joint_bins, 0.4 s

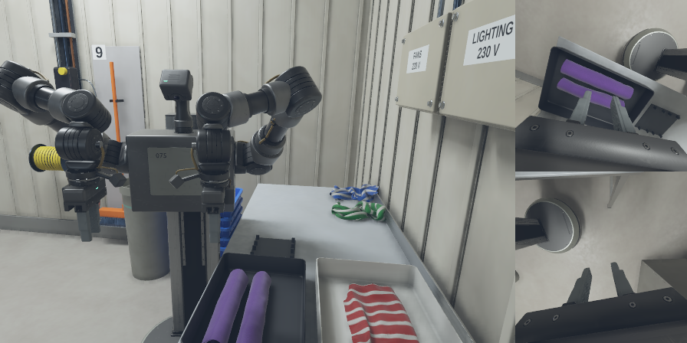R joints 132 18 -116 106 -69 35 85, 491 -148 222, 0 0 -100, 100 1 0, 36. L joints 131 17 -116 103 -68 35 84, 500 142 221, 0 0 -100, -100 0 0, 36. Torso joints 625. Base. Camera 1217 206 558, -97 5 -25, 4 100 1

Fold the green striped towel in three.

128 128 127 127 128 128 127 83 128 128 128 127 128 128 127 83 128 34 128 128
